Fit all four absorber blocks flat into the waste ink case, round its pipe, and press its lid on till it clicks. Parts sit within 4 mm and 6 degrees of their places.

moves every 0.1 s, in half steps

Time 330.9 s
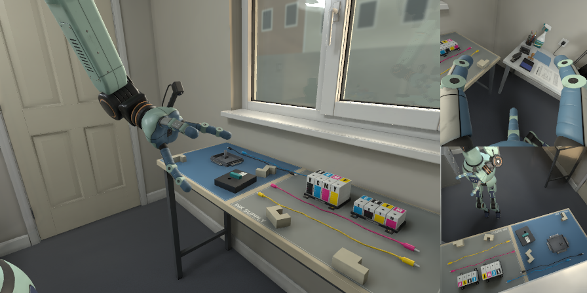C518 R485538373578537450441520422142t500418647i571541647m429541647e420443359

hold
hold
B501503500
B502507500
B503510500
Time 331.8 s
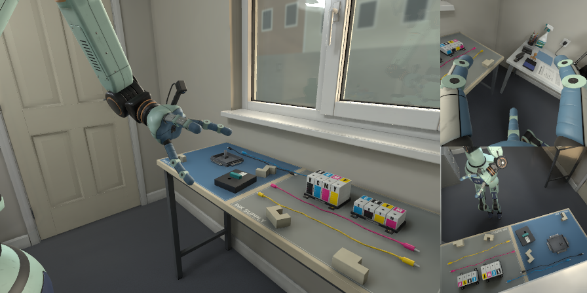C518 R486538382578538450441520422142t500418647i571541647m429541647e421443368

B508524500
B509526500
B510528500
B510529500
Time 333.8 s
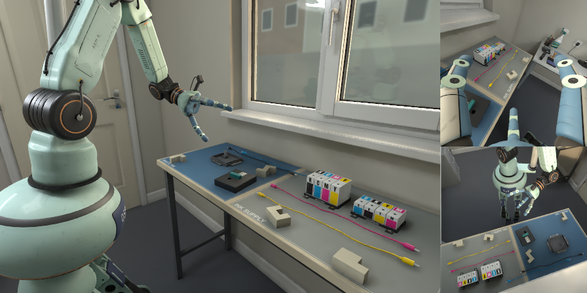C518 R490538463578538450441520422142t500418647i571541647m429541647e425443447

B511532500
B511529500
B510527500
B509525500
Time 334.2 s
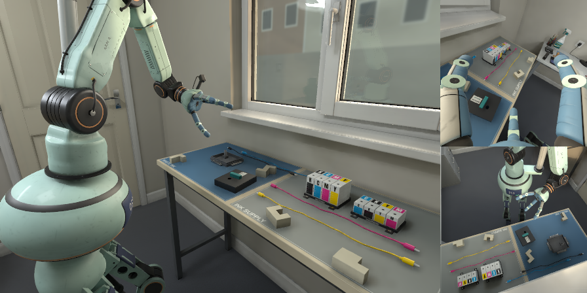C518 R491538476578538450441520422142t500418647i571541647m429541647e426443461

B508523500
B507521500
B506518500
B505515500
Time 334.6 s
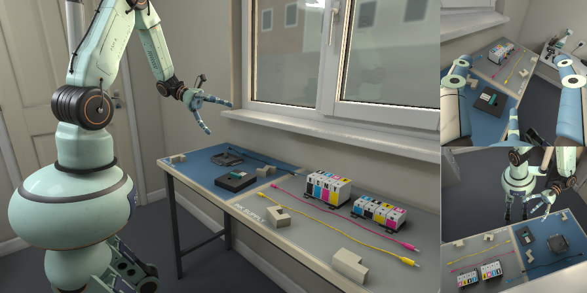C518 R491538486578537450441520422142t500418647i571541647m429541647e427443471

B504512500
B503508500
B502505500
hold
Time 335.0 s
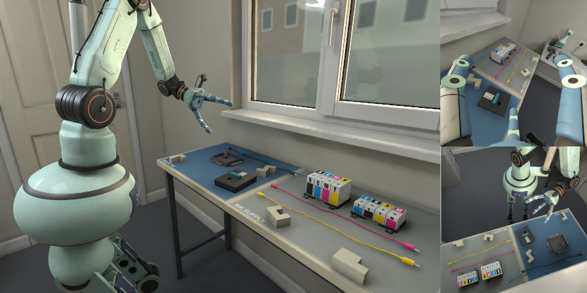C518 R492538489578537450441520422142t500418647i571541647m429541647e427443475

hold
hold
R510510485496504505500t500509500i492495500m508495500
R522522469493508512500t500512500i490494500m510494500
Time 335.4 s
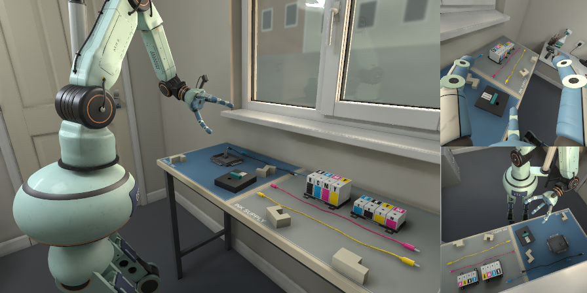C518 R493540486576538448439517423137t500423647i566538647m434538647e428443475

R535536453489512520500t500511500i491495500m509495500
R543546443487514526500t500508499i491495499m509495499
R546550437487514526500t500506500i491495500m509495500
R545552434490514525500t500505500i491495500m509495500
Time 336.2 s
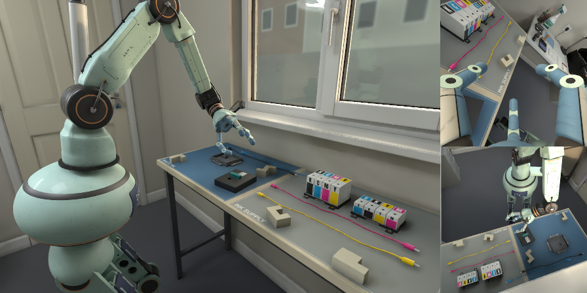C518 R513562458545554429424481437088t500443647i543525647m457525647e449453473

R548554431500512523500t500508500i496498500m504498500
R548554431503510522500t500508500i497498500m503498500
R549554429505508519500t500508500i498499500m502499500
R547552432506506518500t500502500i492496499m508496499
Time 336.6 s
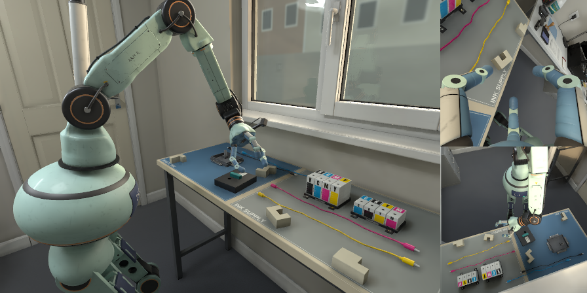C518 R523574442530562427424470443075t500453647i539522647m461522647e462461467

R545552434506506518500t500513498i480489495m520489495
R544552435508504516500t500506499i495497499m505497499
R544554435507502513500t500501500i507504501m493504501
R542552438507502511500t500495501i512507502m488507502
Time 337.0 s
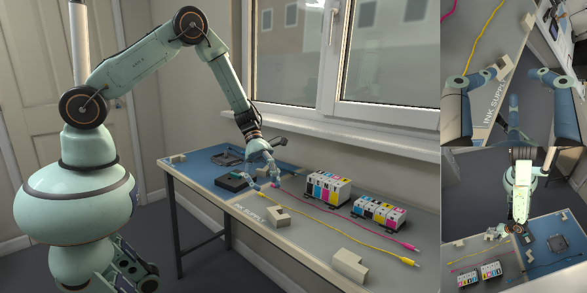C518 R532586428520568430426464444064t500458646i534520646m466520646e473470459

R531544455507500508500
R518536474
R509520489
R502506497
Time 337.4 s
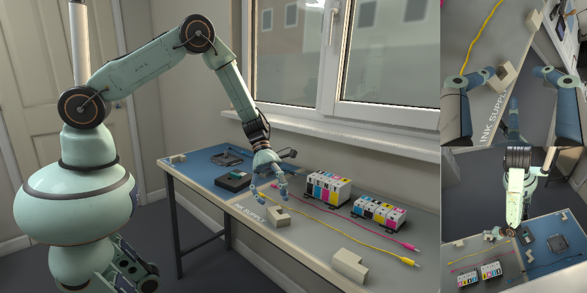C518 R536592423518570431427463443073t500456647i538522646m462522646e478477455

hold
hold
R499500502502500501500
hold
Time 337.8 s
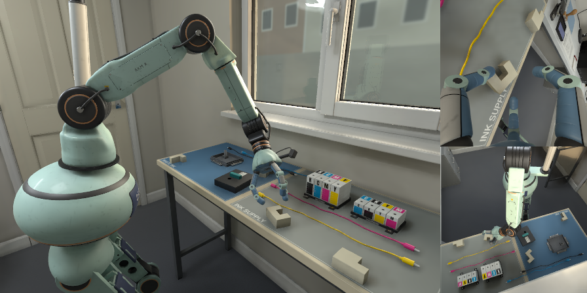C518 R536592423518571432427463443073t500456647i539522646m461522646e478476455

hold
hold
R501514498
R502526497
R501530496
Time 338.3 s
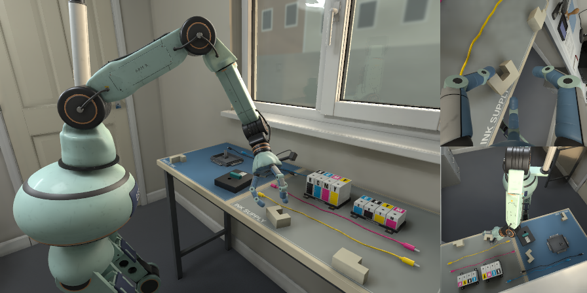C518 R536595423518571432427463442073t500456647i539522646m461522646e479478455

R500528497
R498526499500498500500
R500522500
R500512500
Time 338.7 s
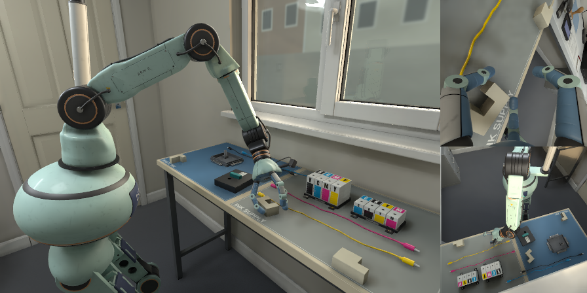C518 R536601422518571432428463442073t500456647i539522646m461522646e481483455

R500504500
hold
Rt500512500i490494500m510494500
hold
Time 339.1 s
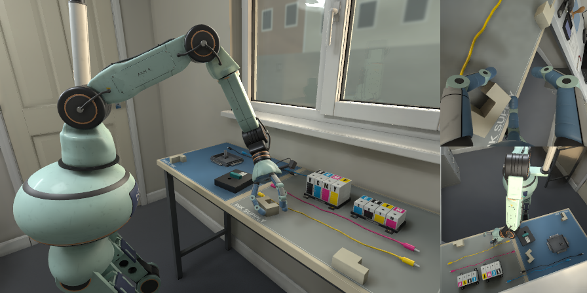C518 R536601422518571432428463442063t500462647i534520646m466520646e481483455

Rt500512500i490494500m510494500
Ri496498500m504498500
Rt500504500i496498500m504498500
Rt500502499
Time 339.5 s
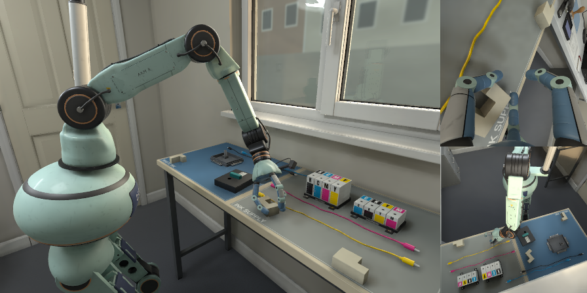C518 R536601422518571432428463442046t500470647i527516646m473516646e481483455

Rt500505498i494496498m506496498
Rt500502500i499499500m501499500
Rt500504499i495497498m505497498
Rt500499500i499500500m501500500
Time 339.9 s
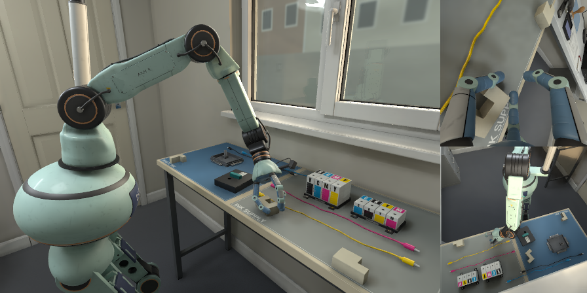C518 R536601422518571432428463442037t500474646i523513645m477513645e481483455

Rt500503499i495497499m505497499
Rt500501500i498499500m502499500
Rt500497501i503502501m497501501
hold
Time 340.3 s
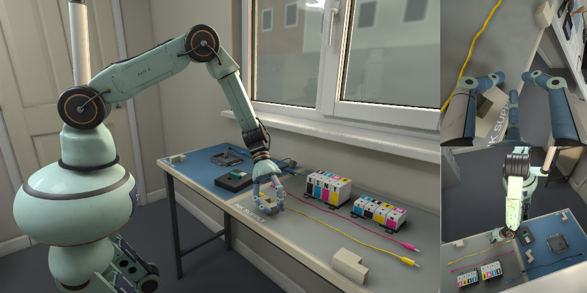C518 R536601422518571432428463442036t500473646i522513645m477513646e481483455

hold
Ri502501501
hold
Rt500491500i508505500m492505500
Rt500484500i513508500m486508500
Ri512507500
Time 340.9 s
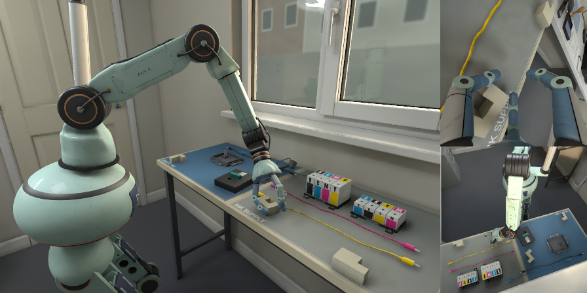C518 R536601422518571432428463442056t500463646i531518647m469518646e481483455

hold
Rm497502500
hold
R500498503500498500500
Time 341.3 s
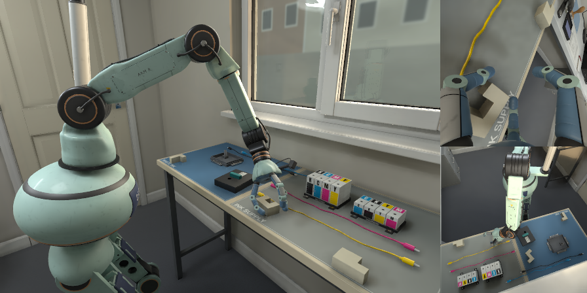C518 R536601422519571432428463442073t500455646i538522647m462522646e481483455

R497494510500492500500
R495492516500488500500
R495490519500486500500
R495490522500484500500
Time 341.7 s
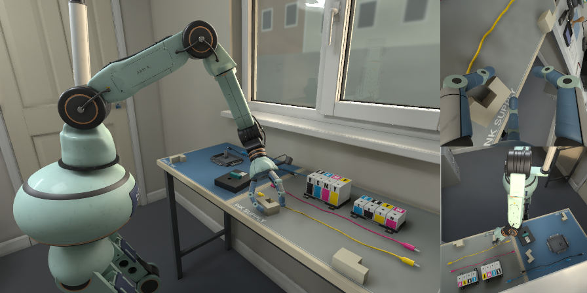C518 R535600426525571434433463435073t500455646i538522647m462522646e479480456

R495490519501484498500
R495492516500488500500
R498496509500494500500
R500498503
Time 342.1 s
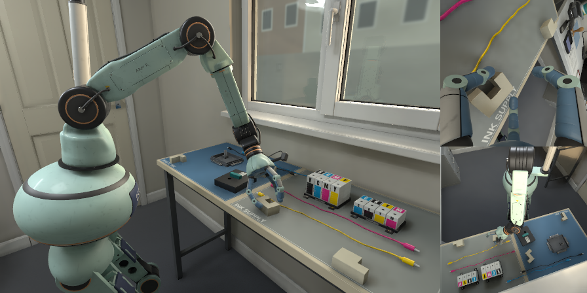C518 R535598429530571436438463431073t500455646i538522647m462522646e478477458

hold
hold
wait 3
R500512500
R498524499t500506500i495497500m505497500
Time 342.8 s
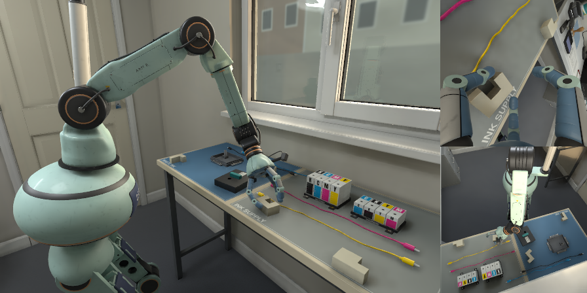C518 R535599429530571436438463431073t500455646i538522647m462522646e478478458

R500518500t500512500i490494500m510494500
R500506500t500512500i490494500m510494500
R500500500t500510500i491494500m509495500
Rt500502499i496497499m504498499
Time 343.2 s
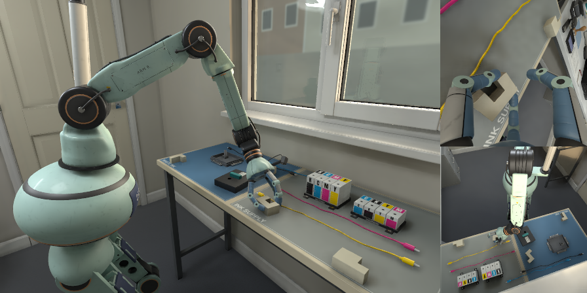C518 R535601429530571436438463431051t500466647i528517647m470518647e479480458

Rt500503499i496498498m505496498
hold
Rt500507499i496498499m506494499
hold
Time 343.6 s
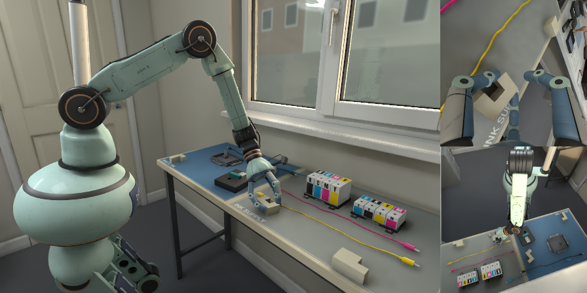C518 R535601429530571436438463431047t500466646i524514645m472518646e479480458

hold
hold
R500474500
R500450503500502500500m506492498
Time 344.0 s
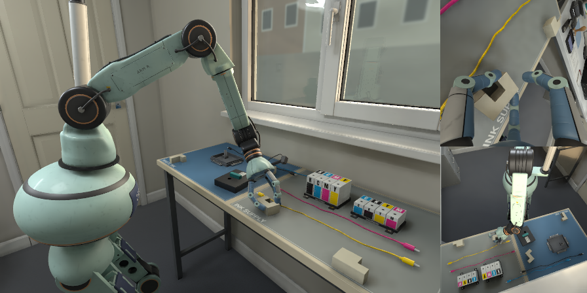C518 R535599429530571436438463431045t500468647i522513645m471518647e478478458

R495444519505510494500
R488454537510520490500
R487466548514526488500
R486480553516528487500
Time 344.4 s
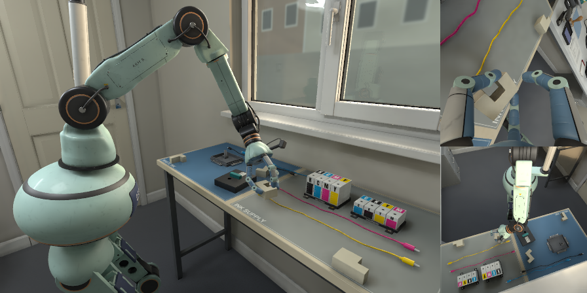C518 R533589436527573438428472437045t500467647i522513645m472518647e472470460

R485488554518530487500
R486492556518532487500
R488494554517532488500
R486494556517532488500
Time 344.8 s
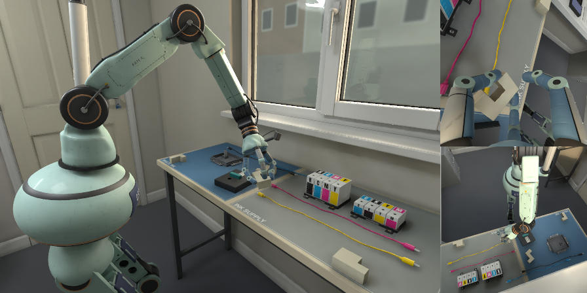C518 R529587448520579442413488453045t500467647i522513645m472518647e469468463

R485494554517532488500m505492497
R485496554519532489500
R486496553519534489500
R486496553517532491500
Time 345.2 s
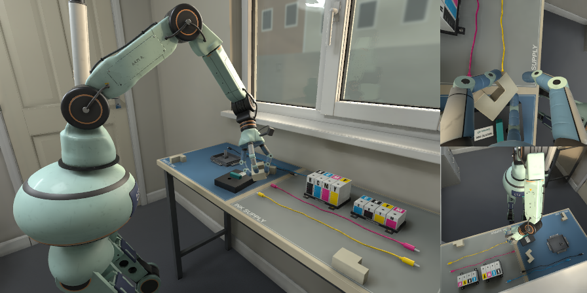C518 R526586460514585449403501475045t500467647i522513645m472518646e467467467

R486496553518532494500
R486498553518534494500
R486498553518534494500m504492498
R487498551517534495500
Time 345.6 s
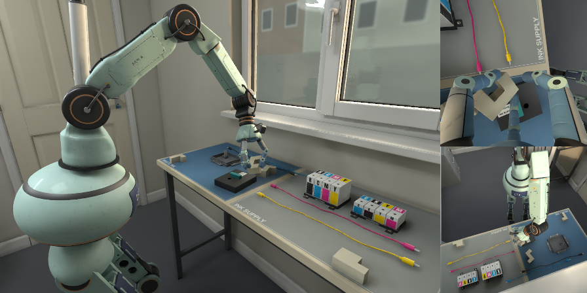C518 R523586472507590458400508500045t500467647i522513645m471518646e466467469

R486498550517534498500
R486500553517534498500
R486500553517536498500
R487500551517534498500
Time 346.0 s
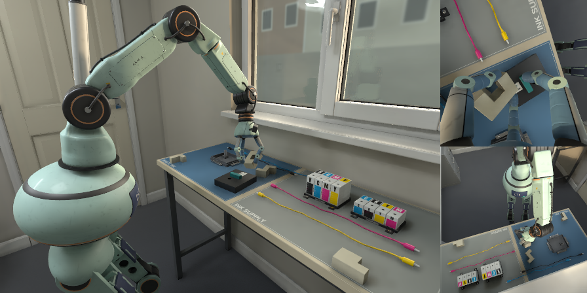C518 R519586484500595469404508527045t500467647i522513645m471517646e465467471

R487498551516534500500
R486498553516536502500
R486500553515536504500
R486500553515536504500
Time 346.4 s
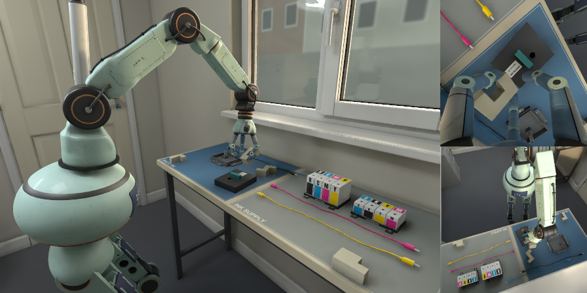C518 R516585496492598481415503552045t500467647i522513645m471517646e465468472

R484502552515534504500
R486500553515536507500
R487500551514536508500
R486500553514536508500
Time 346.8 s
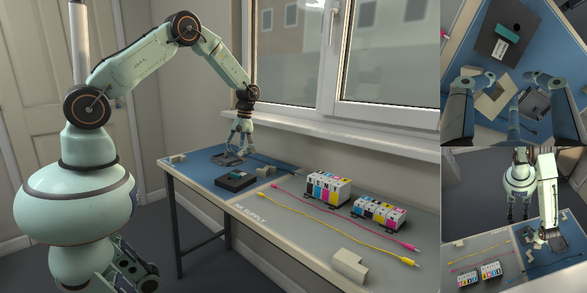C518 R513585507484599494431493572045t500467647i522513645m471517646e466470474

R486502553514534508500
R486502553512534510500
R486500553511534512500
R484500552513534513500
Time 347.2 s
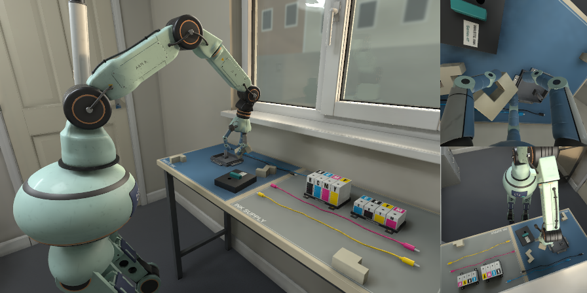C518 R510586519477597508453482586046t500467647i522513645m471517646e467473476

R486500553512534514500
R486502553510534516500
R486502553510534516500
R487502551510534516500
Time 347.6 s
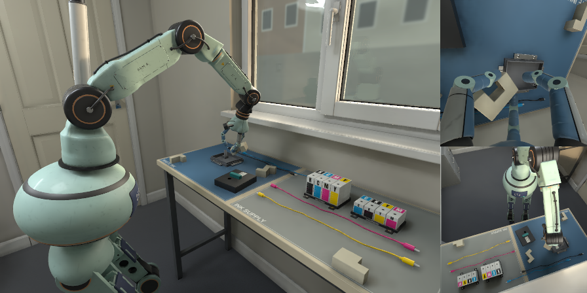C518 R506586531470593522479471593046t500467647i522513645m471517646e468476478

R486502550511532519500
R486502553509532520500
R486502553509532520500
R485502554509530520500
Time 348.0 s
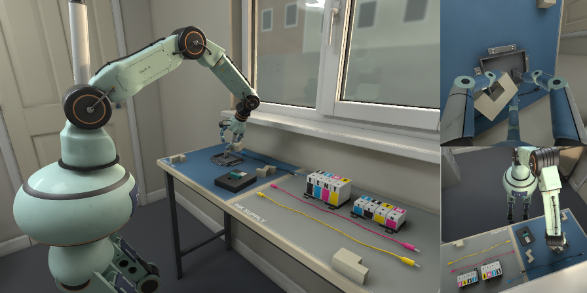C518 R503586543464586536506464593046t500467647i522513645m471517646e469480480

R485502554508530522500
R486504553507530523500
R486504553507530523500
R486506550507528523500
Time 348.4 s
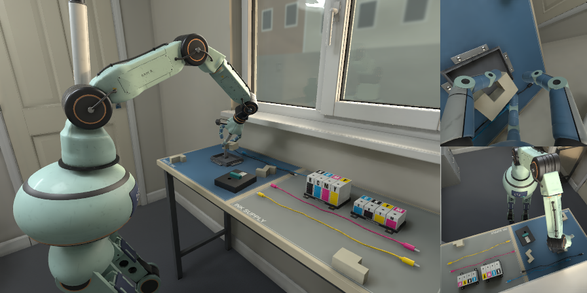C518 R500586555459577549533463587046t500467647i522513645m471517646e470485483

R488510541507522521500
R492516529504516514500
R496512515502508507500
R499504504
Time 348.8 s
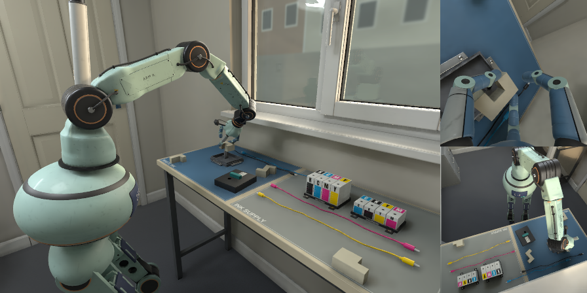C518 R498589562457571556547465581046t500467647i522513645m471517646e471490485

hold
hold
hold
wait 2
R500510500499498494500
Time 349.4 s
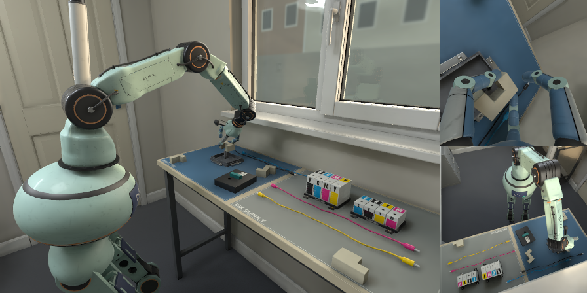C518 R498589562458571556547464581046t500467647i522513645m471517646e471490485

R500522500499496492500
R500528500499498494500
R500528500
R500518500
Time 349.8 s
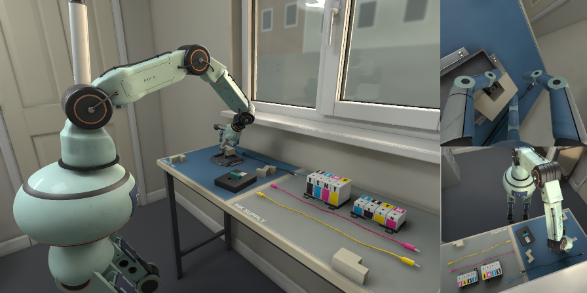C518 R498595562459573555545463582046t500467647i522513645m470517646e471493486

hold
R500500500498500499500
hold
hold
